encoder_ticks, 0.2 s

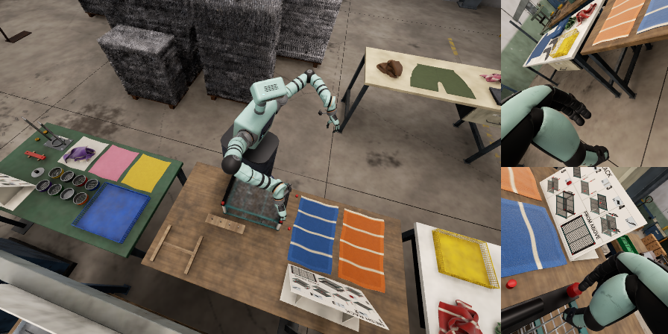R joints -29 131 16 117 85 -62 121, 441 -445 994, 0 0 -100, 69 -73 1, 17, tips 13 19 105, 13 60 106, 5 37 62. L joints 66 94 -51 122 99 -67 55, 473 293 1051, 0 0 -100, -96 28 0, 40, tips 13 -13 105, 18 -66 105, 4 -65 105. Torso joints 250. Base. Camera 462 -874 2125, -25 47 -85, 86 51 2
1723,3534,2226,3378,3014,1345,3423,17,13,19,105,13,60,106,5,37,62,2794,3116,1470,3436,3172,1280,2668,40,13,-13,105,18,-66,105,4,-65,105,250,0,0,2048

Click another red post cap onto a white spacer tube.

1709,3539,2230,3376,3005,1354,3429,17,13,19,105,13,60,106,5,37,62,2794,3114,1470,3435,3171,1279,2669,40,13,-12,105,18,-66,105,4,-65,105,250,0,0,2048
